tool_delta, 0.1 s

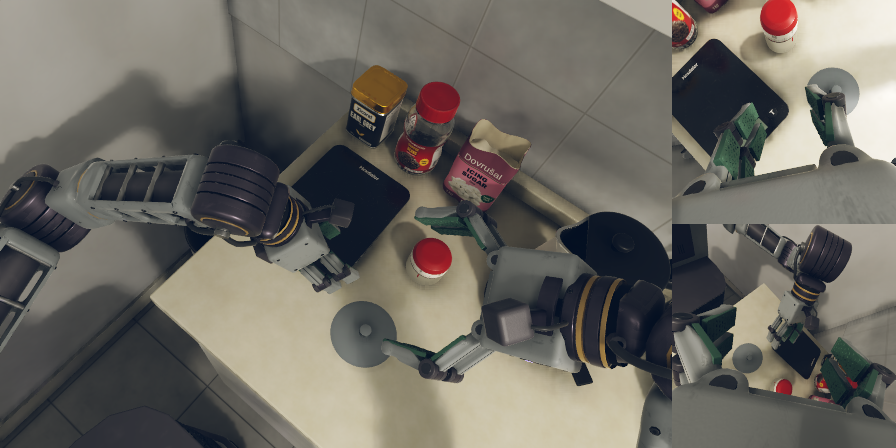R 114 411 161, -65 65 40, 24 -32 92, 112. L 51 609 273, 48 87 10, 35 -8 -93, 64. Camera 1607, 9 88 47, 100 -10 0

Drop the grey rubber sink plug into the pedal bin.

R500500500500500500500 L509548514498497514500
